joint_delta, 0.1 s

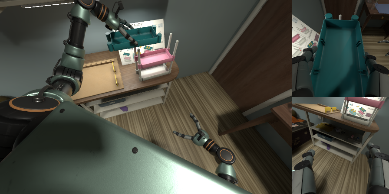R joints -24 12 108 81 -57 -9, 387 -99 36, 46 82 -35, 89 -40 23, 126, tips 0 -75 146, 12 74 147, -12 74 147. L joints 41 44 93 78 -96 58, 602 341 364, 48 -55 -69, -76 -65 0, 114, tips 0 66 147, 12 -65 148, -12 -65 147. Torso joints 711. Base. Camera 114 30 677, 47 22 -86, 43 -90 0

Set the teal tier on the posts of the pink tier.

R500500500501500499500 L526399516382473545485t500464502i500529502m500528503 B500500500
